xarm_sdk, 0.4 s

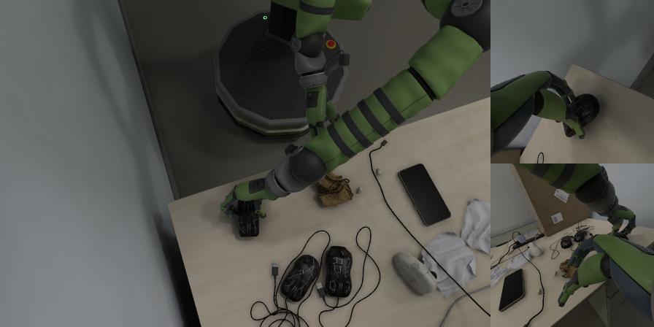R 514 343 99, 9 72 -69, 99 -4 9, 67, tips 15 0 145, 23 82 144, 6 82 144. L 779 215 38, 35 11 -93, -42 90 -5, 54, tips 15 -8 147, 23 -77 144, 6 -76 144. Camera 922 276 945, -27 -14 -95, -44 90 0
right.set_servo_cartesian([514.4, 342.6, 98.5, 172.2, -46.1, 93.5])
right.set_gripper_position(482)
right.move_thumb(15.3, 0.5, 145.0)
right.move_index(23.2, 82.5, 143.5)
right.move_middle(6.3, 82.5, 143.8)
left.set_servo_cartesian([779.4, 215.1, 38.2, -176.9, 21.1, -153.8])
left.set_gripper_position(388)
left.move_thumb(14.7, -7.5, 146.5)
left.move_index(22.9, -77.2, 144.4)
left.move_middle(5.8, -75.6, 144.2)

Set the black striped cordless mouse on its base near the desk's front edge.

right.set_servo_cartesian([506.9, 340.2, 98.8, 172.5, -46.0, 93.4])
right.set_gripper_position(484)
right.move_thumb(15.2, -1.2, 144.1)
right.move_index(23.2, 82.7, 143.5)
right.move_middle(6.3, 83.0, 143.8)
left.set_servo_cartesian([774.0, 211.9, 24.1, -176.9, 20.8, -153.9])
left.set_gripper_position(279)
left.move_thumb(15.2, -18.8, 147.8)
left.move_index(21.8, -65.4, 142.2)
left.move_middle(5.8, -72.8, 143.6)
